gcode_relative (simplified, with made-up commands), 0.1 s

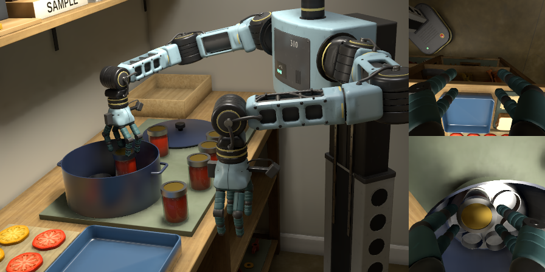R 546 -272 135, 1 2 -100, -49 87 1, 60, tips 20 -37 130, 19 39 131, -19 39 131, -19 -38 131. L 453 386 209, 0 0 -100, 58 81 0, 64, tips 19 40 131, 19 -40 131, -19 -40 131, -19 40 131. Base. Camera 812 1292 777, -30 -88 -37, -94 34 -6

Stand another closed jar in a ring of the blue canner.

T1 G91 G1 X-8.9 Y5.8 Z17.3 A0.0 B0.0 C0.0 S59.9
